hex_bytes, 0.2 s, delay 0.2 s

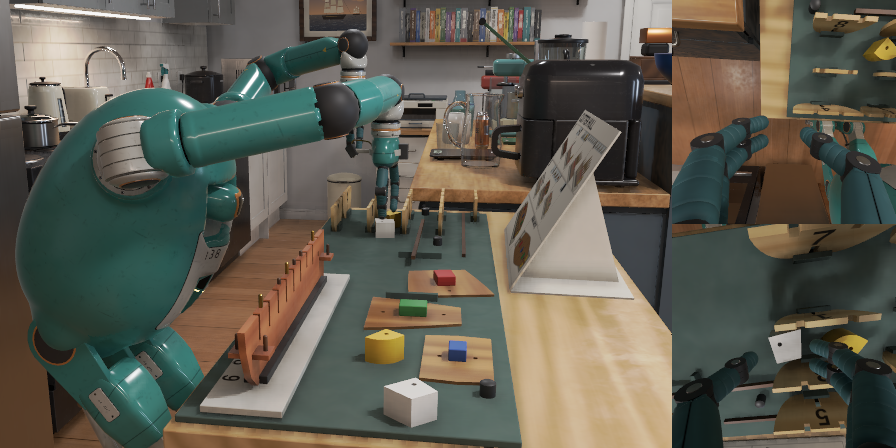R 100 314 1486, 1 100 -1, 23 0 97, 56, tips 0 -37 145, 12 36 146, -12 36 146. L 39 220 1763, 0 100 -1, -16 -1 -99, 34, tips 0 26 145, 12 -25 147, -12 -25 147. Base. Camera 384, 0 23 97, 100 0 0

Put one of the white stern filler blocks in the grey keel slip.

82280988880C8268029B68008237FF8007DD7FF8007DD7FF800800800800800800BAE800800800800800800800800800800800800
